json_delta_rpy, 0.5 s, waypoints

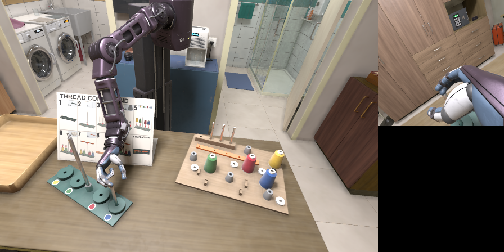R 349 -647 992, 89 -19 -41, -21 -98 0, 29, tips 13 18 105, 20 60 105, 8 59 104, -9 33 55, -18 33 50. Base. Camera 721 -848 1516, -42 67 -61, 81 58 7

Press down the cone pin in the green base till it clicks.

{"arm": {"position": {"x": 2.3, "y": -3.3, "z": -2.0}, "rotation": {"roll": 0.4, "pitch": -0.1, "yaw": -0.1}, "grip": 0.37, "thumb": {"thumb_x": 0.1, "thumb_y": -0.1, "thumb_z": 0.0}, "index": {"index_x": 0.0, "index_y": 0.1, "index_z": 0.0}, "middle": {"middle_x": -5.2, "middle_y": 2.3, "middle_z": 2.5}, "ring": {"ring_x": 0.0, "ring_y": -0.1, "ring_z": -0.9}, "little": {"little_x": 0.1, "little_y": 0.0, "little_z": -0.1}}, "base": {"forward": -0.3, "left": 0.0, "turn_left": 0.0}}
